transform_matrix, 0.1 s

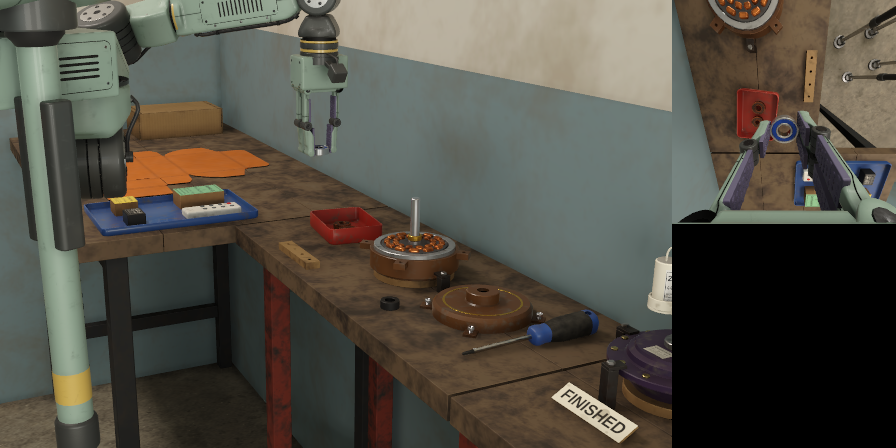R 669 -8 981, 0 1 -100, -93 36 0, 33. Base. Camera -400 -1068 1282, 69 66 -28, 69 -72 0
matrix: -0.361 -0.933 0.000 0.669 -0.933 0.361 0.007 -0.008 -0.007 0.002 -1.000 0.981; gripper: 0.033
base: 0.000 0.000 0.000

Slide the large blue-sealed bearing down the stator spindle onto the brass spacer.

matrix: -0.361 -0.933 0.001 0.669 -0.933 0.361 0.001 -0.063 -0.002 0.000 -1.000 0.981; gripper: 0.000
